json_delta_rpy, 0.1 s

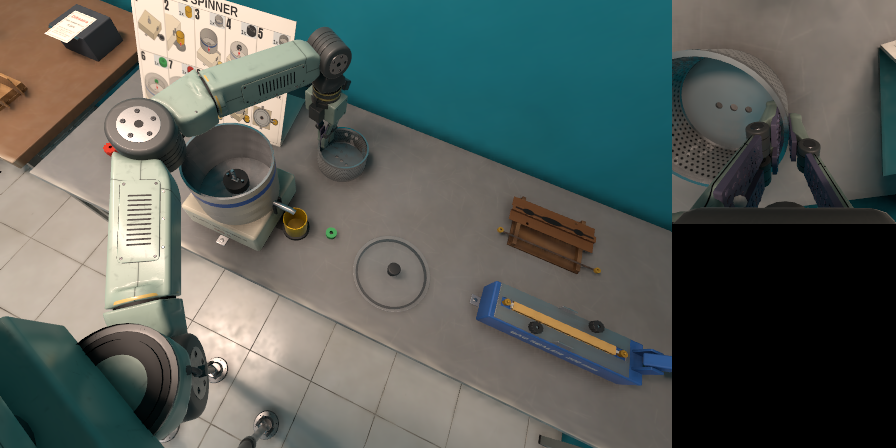R 808 206 56, 0 0 -100, -8 100 0, 7. Base. Camera 377 -144 726, 35 22 -91, 65 -76 7

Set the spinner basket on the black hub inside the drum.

{"arm": {"position": {"x": 0.0, "y": 0.0, "z": 3.4}, "grip": 0.00}}
